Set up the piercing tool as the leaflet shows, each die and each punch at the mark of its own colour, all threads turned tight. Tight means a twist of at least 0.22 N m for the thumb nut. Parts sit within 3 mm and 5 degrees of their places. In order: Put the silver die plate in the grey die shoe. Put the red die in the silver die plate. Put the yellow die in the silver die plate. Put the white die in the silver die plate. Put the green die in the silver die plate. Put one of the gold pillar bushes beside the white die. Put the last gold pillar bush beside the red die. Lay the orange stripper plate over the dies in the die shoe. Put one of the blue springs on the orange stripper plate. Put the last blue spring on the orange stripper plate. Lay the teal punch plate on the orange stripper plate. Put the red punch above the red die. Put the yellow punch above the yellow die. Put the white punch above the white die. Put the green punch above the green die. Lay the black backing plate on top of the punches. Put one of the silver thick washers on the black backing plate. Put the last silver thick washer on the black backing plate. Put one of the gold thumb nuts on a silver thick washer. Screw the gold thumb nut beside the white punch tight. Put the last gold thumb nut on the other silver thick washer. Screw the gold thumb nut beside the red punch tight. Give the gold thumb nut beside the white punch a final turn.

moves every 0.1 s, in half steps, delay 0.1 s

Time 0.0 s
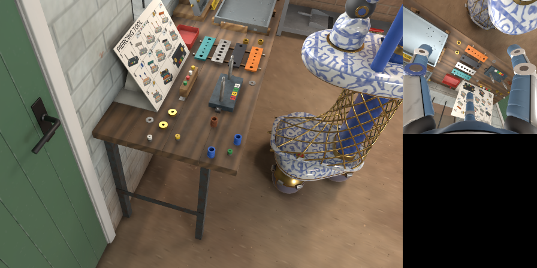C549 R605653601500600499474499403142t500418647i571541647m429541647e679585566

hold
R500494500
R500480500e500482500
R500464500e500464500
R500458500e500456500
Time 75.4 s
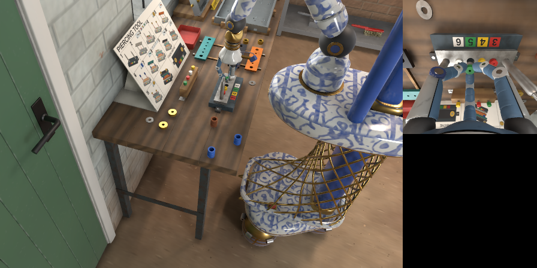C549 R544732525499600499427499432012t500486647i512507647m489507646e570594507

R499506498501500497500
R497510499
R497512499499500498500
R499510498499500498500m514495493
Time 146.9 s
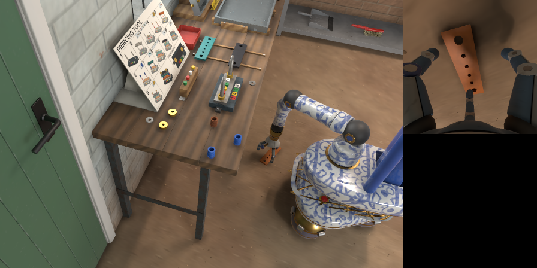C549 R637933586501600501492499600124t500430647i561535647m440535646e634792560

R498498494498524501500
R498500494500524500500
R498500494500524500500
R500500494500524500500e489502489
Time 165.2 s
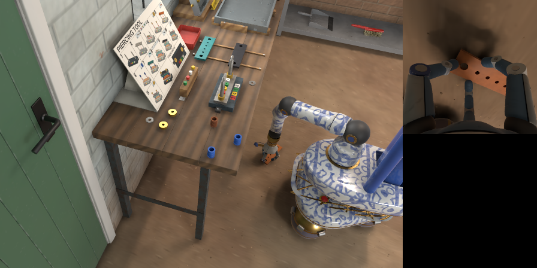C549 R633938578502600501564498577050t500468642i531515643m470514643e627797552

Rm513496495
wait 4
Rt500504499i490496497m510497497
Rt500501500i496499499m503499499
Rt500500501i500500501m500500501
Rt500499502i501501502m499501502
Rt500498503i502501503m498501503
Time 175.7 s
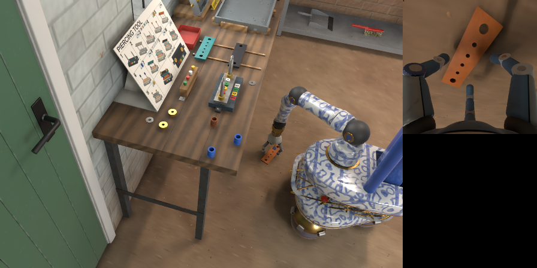C549 R641932591502600501423501564086t500449647i544525647m456526647e640791565

R500510500
R501510502
R502510499
R500510500
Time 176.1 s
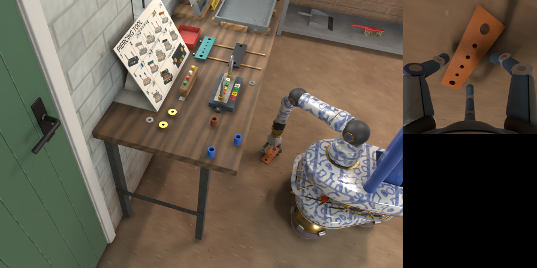C549 R641934591502600501423501564086t500449647i544525647m456526647e641794565

R501510502
R500510500
R500508500
R500506500
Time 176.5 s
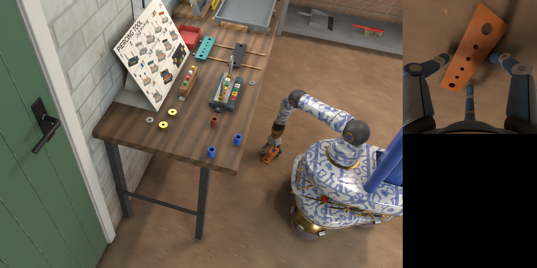C549 R641937591502600500423501564086t500449647i544525647m456526647e641796565

R500504500
R500504500
R500504500
R500504500
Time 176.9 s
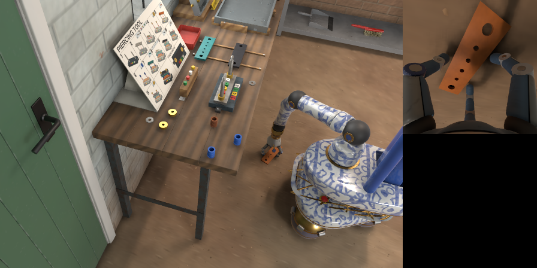C549 R641938591502600501423501564086t500449647i544525647m456526647e641798564

R500506500
R500506500
R500500500i500501500
hold
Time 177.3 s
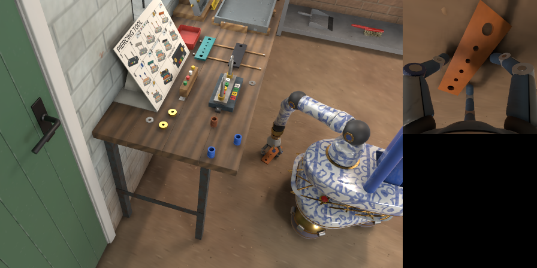C549 R641938592501600501423501564085t500449647i544524646m456525646e641798564

hold
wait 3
R502500499498500501500t500502500i498499500m502499500
Rt500505500i496498500m504497500
R500502500498500501500i496497500m504497500
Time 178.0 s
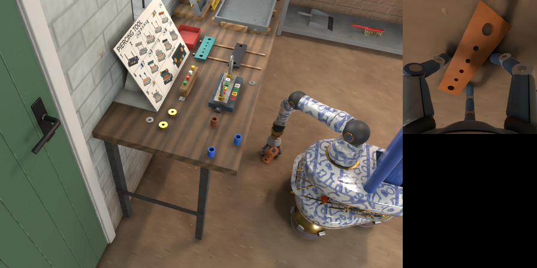C549 R641938591501600500423501564085t500449647i544525646m456526646e642798565

Rt500505500i496497500m504497500
Rt500501500i496498500m504498500
R500502500497500499500t500499500i496498500m504497500
Rt500499500i496498500
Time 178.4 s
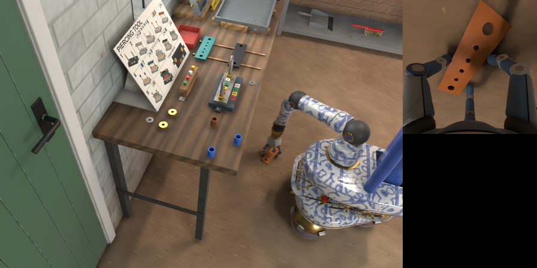C549 R641938592501600500423501564078t500453647i539522646m457525646e642798565

R501504497i496498500m504497500
R501504497497500499500i496498500m505498500
Ri496498500
R501504497497500499500i496497500
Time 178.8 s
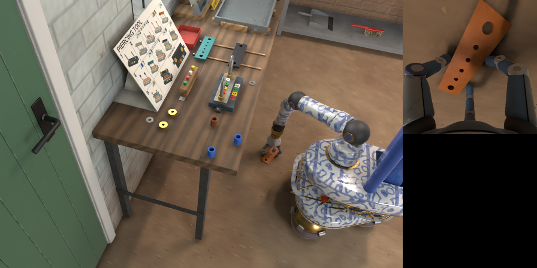C549 R641938592502600499423502564076t500452647i535521647m457524646e641799564

Ri496497500
R500506496497500499500i496497500
Rm500500501
R503506497497500497500i496497500
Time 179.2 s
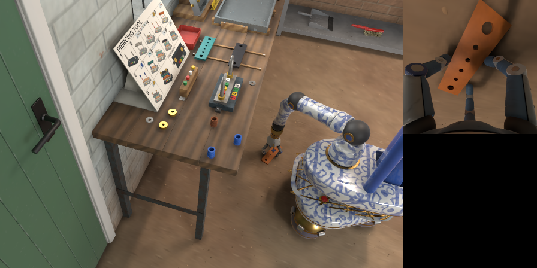C549 R641938592502600499423503564075t500452647i534520647m457524646e641799564

R503506497i496497500
hold
R503508497i495496500
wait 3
R504508498497500497500
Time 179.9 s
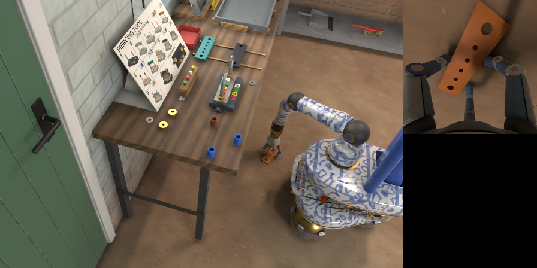C549 R641938592503600498423503564075t500452647i533520647m456524646e640799563

Ri495496499
hold
hold
hold
Rt500507499i491494497m509495499
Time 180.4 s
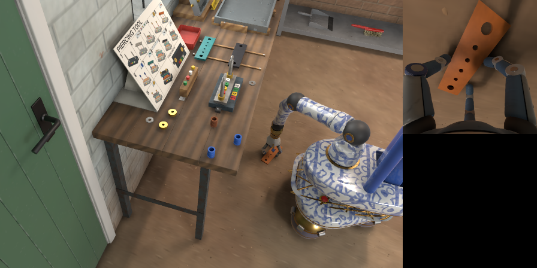C549 R641938592503600498424504564074t500452647i532519647m457524646e640799563

Rt500515498i482489494m519490497
R503508497t500515497i482489493m520489496
Rt500509499i493492498m511494499
Rt500504499i502495500m497500501
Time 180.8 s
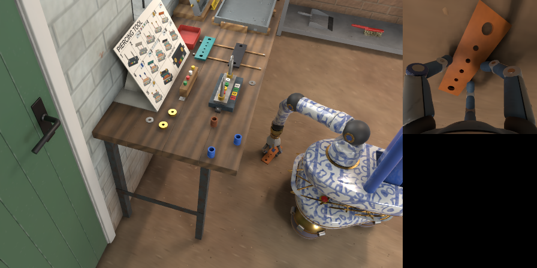C549 R641938592504600498424505564056t500455646i521519644m470520644e639800563

R501502497
R501500497t500504500
hold
Rt500508499i498493500m500497500
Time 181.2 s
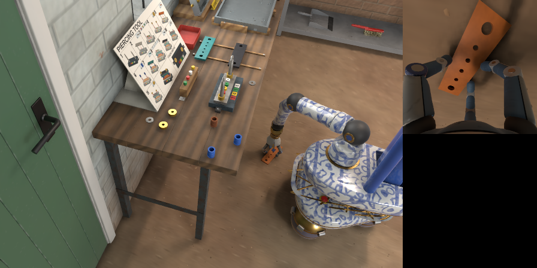C549 R641938591504600497424505564059t500454646i523518644m468521645e639800563

hold
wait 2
R500500500
R500498500
hold
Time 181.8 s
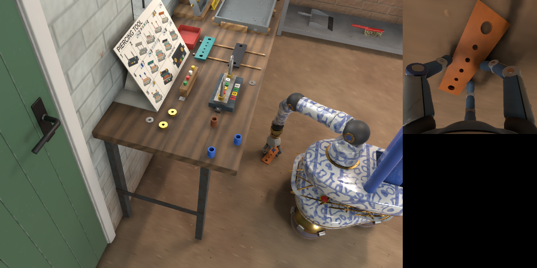C549 R641938591504600497424505564058t500455646i522518645m468520645e639800563

Rt500508500i497494499m503497500
Rt500506500i496494499m504497500
Rt500506499i495494498m505497499
Rt500507499i494493497m505497499
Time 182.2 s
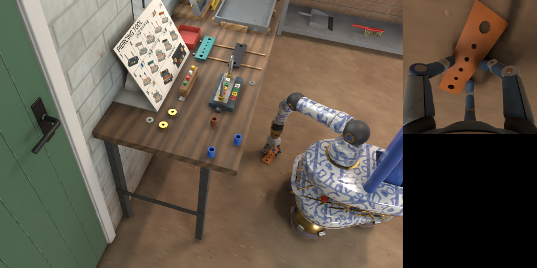C549 R641937591504600497424505564052t500461646i522516645m469518645e639799563

Rt500508499i493492497m505497499
Rt500509498i492492496m505496498
Rt500510498i492491496m505496498
Rt500511497i491491495m505495498
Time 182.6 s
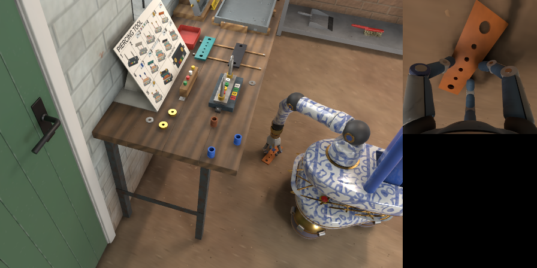C549 R641937591504600497424505564048t500460646i520516645m474517645e639799563

R500502500t500512497i490490494m505495498
R500500500t500513497i489489494m506495498
Rt500514497i489488494m506494498
Rt500515496i488487493m507493497
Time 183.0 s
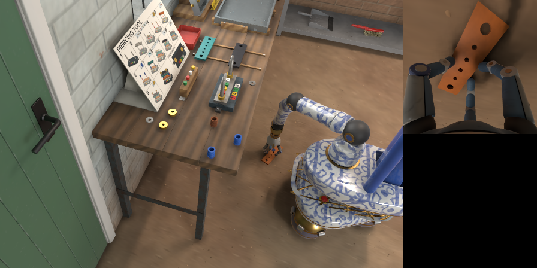C549 R641938591504600497424506564046t500461646i519516645m476516644e639799563

hold
Rt500517496i487486492m507493497
Ri486486491m507492496
Rt500518495i485485491m507492496
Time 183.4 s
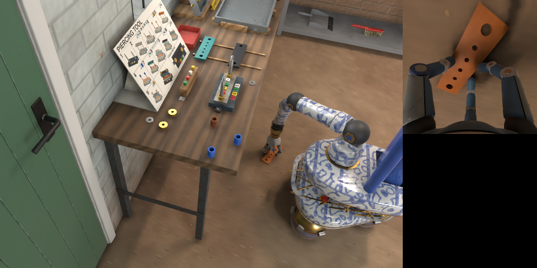C549 R641937591504600497424505564044t500461646i518517645m479516643e639799562

hold
hold
R500498500
R500496500
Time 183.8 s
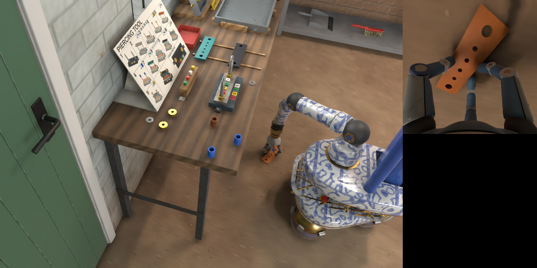C549 R641937591504600497424506564043t500461646i516517645m481516643e639799562

hold
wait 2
R500496500
hold
hold
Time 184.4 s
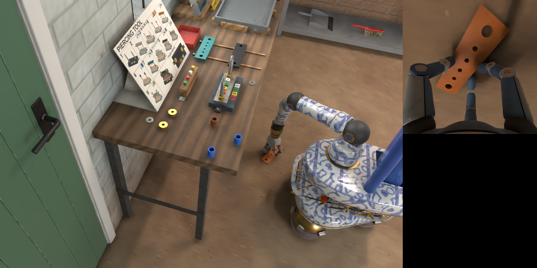C549 R641937591504600497424505564043t500461646i516517645m480516643e639799563

R500494500
R500492500
R501490502
R499490503
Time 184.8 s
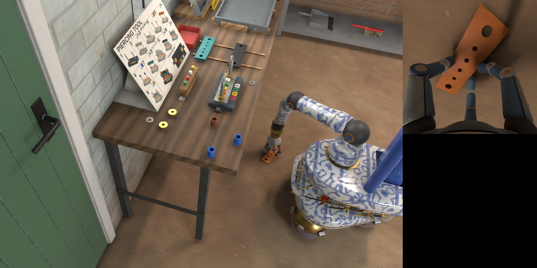C549 R641937591504600497424505564043t500461646i516517645m480515643e639798563

R498490501
R500492500
R500490500
hold
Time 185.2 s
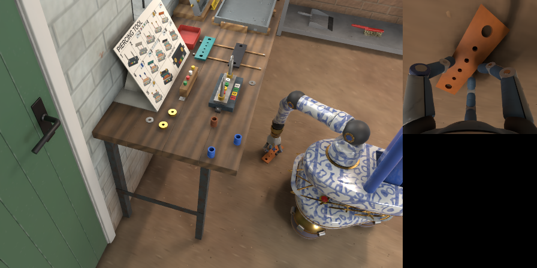C549 R641936591504600497424505564043t500461646i516517645m480515643e639797563

hold
hold
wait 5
R500480500
R500462500
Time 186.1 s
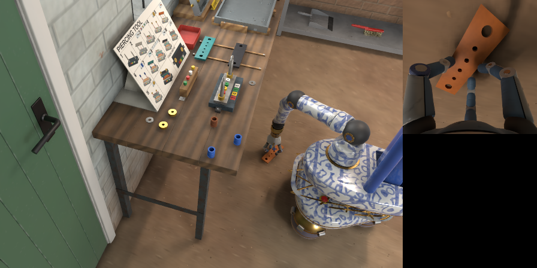C549 R641935591504600497424505564043t500460646i516517645m480515643e639796563

R499452503
R500448500
R500446500
R500446500
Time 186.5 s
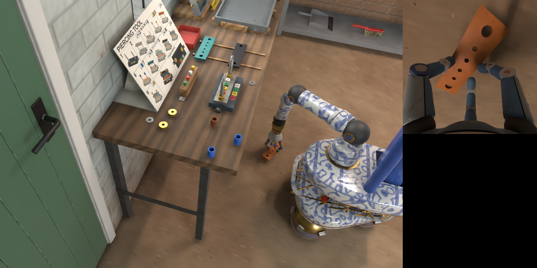C549 R641926591504600497424505564043t500460646i516517645m480515643e639787564

R500446500
R499446498
R499454498
R500462500
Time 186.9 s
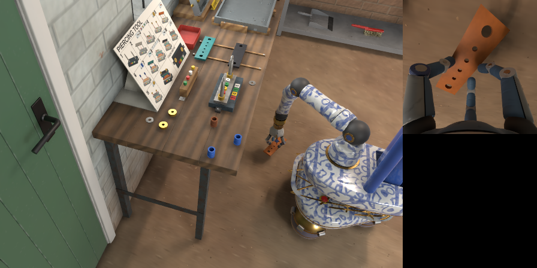C549 R641915591504600497424505565042t500460646i516517645m480515643e638775564

R500478500
hold
R500496500
hold
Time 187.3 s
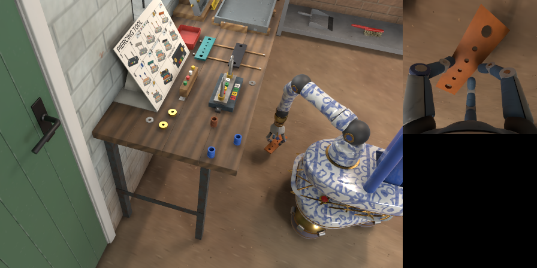C549 R641910591504600497424505565042t500460646i516517645m480515643e638771564

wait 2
R500480500
R500460500
R499444498500498500500
R498434496
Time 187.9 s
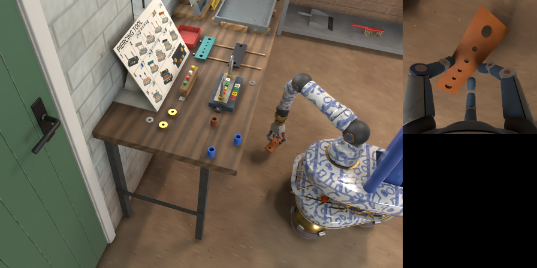C549 R641906591504600497424505565042t500460646i516517645m480515643e638767563

R496430491499498498500e488440472
R492428482497496499500e486440467
R487428473497494499500e489438463
R486430467499492498500e489438459
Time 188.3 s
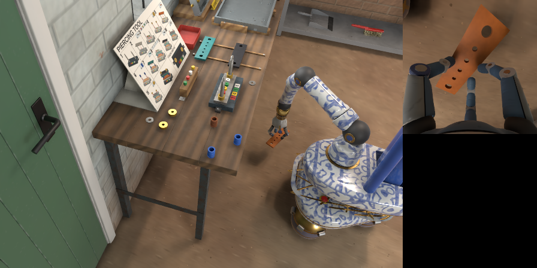C549 R640892589504600497422505563042t500460646i516517645m480515643e637754558

R480434457499490498500e486440452
R477434451499490498500e489442448
R477436449499490498500e489444442
R476436447498488501500e490446439
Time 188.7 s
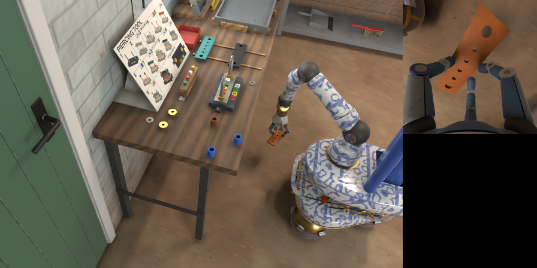C549 R635877580504600497418505558043t500460646i516517645m480515643e635740548

R475438445498488501500
R478438447499490498500
R476438447499490498500
R476438447499488498500
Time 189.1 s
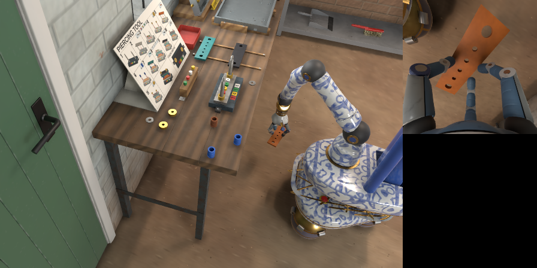C549 R630864568504600498414505551042t500460646i516517645m480515643e634728534

R476438447497488499500
R476438447497488499500
R477436449499488498500
R476438447499490498500
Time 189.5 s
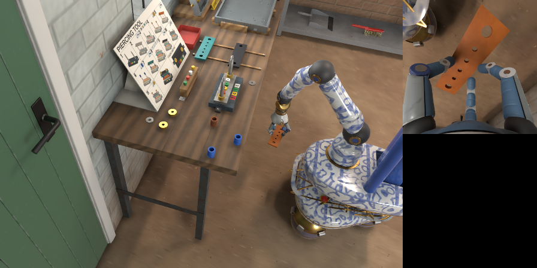C549 R624850557505600497410505543042t500460646i516517645m480515643e637717520

R476438447499490498500
R477438449499488498500
R477436449499488498500
R477438449499490498500
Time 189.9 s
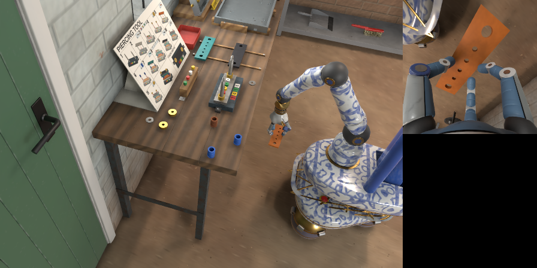C549 R619837545505600498406506535042t500460646i516517645m480515643e644709506

R477440449500490500500
R479444455498490501500
R483456466497492499500
R488470477499494498500
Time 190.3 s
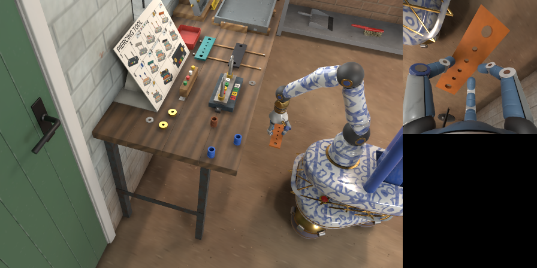C549 R614824534505600498404506527042t500460646i516517645m480515643e654703499

R495484487
hold
hold
R500496500
R500492500
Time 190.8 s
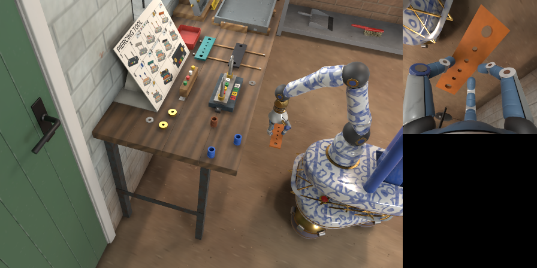C549 R612820531506600498403506525042t500460646i516517645m480515643e657702498

R500488500e501492493
R500482500e500484494
R500474500e499476498
R501468502e500470500
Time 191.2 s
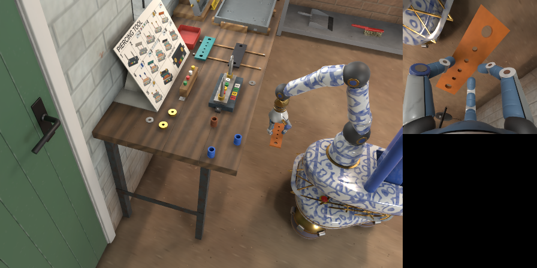C549 R612818531506600498403506525042t500460646i516517645m480515643e657700497

R500462500e500464500
R500458500e502460499
R500452500e506458500
R500446500e511456500
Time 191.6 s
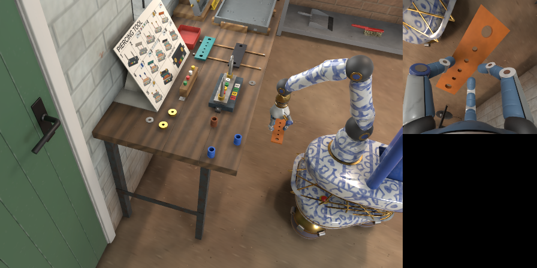C549 R612811531506600498403506525042t500460646i516517645m480515643e657693497

R500448500e508456499
R500456500e502460499
R500460500e499462498
R500460500e500462500
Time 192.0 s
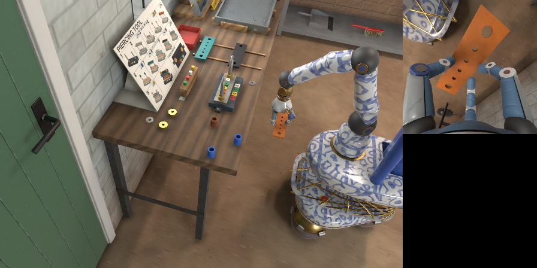C549 R612799531506600498403506525042t500460646i516517645m480515643e658681497

R500458500e502460499
R500458500e500460500
R500458500e500460500
R500458500e500460500
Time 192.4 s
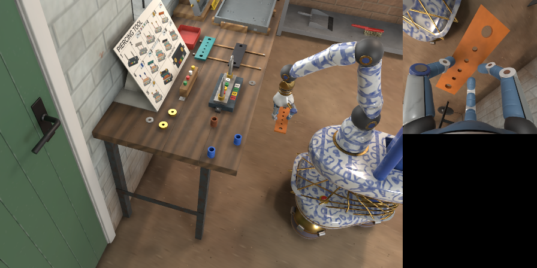C549 R612792531506600498403506525042t500460646i516517645m480515643e658675497

R500456500e502460499
R500458500e502460499
R500458500e502460499
R500458500e502460499
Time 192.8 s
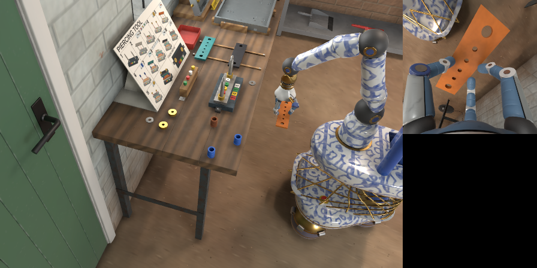C549 R612783531506600498403506525042t500460646i516517645m480515643e658666497

R500458500e502460499
R500458500e502460499
R500458500e502460499
R500458500e502460499
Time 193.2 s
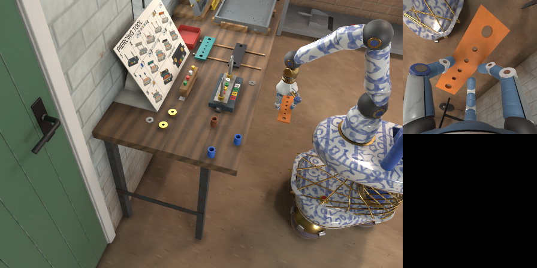C549 R612775531506600498403506525042t500460646i516517645m480515643e658658497

R500458500e502460499
R500458500e502460499
R500458500e502460499
R500458500e502460499
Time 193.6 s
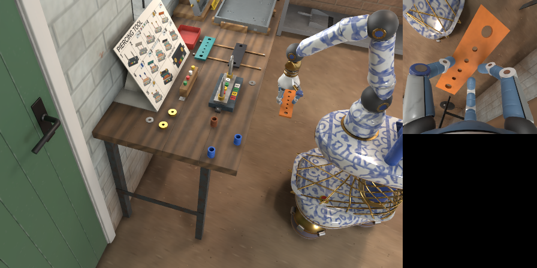C549 R612765531506600498403506525042t500460646i516517645m480515643e658647497

R500458500e500460500
R500456500e502458499
R500456500e502458499
R500456500e502458499
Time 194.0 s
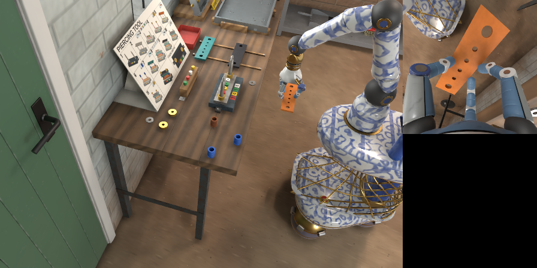C549 R612757531506600498403506525042t500460646i516517645m480515643e658640497

R501458502e500460500
R501458502e502460499
R500460500e502460499
R500458500e502460499
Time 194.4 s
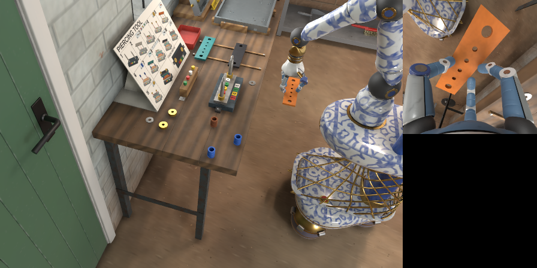C549 R612748531506600498403506525042t500460646i516517645m480515643e658631497

R500458500e502460499
R500454500e504460500
R500456500e504460498
R502458499e502460499
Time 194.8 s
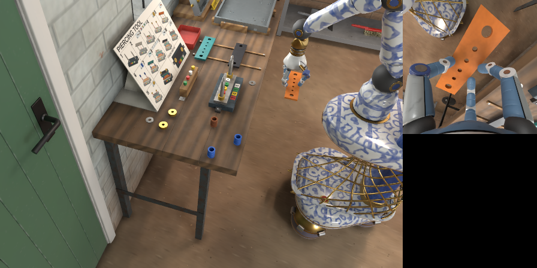C549 R612740531506600498403506525042t500460646i516517645m480515643e658623497

R502460499e500460500
R500458500e500460500
R500458500e502460499
R500458500e502460499
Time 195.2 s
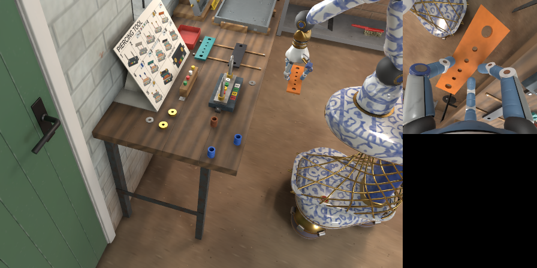C549 R612731531506600498403506525042t500460646i516517645m480515643e658614497

R500460500e500460500
R500464500e496462500
R500472500e493466499
R500478500e497476499
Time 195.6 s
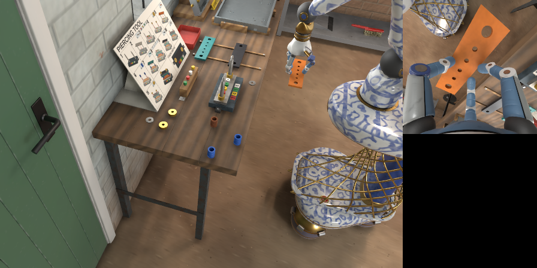C549 R612723531506600498403506525042t500460646i516517645m480515643e657605497

R501484502e499488498
Re502496499
hold
hold
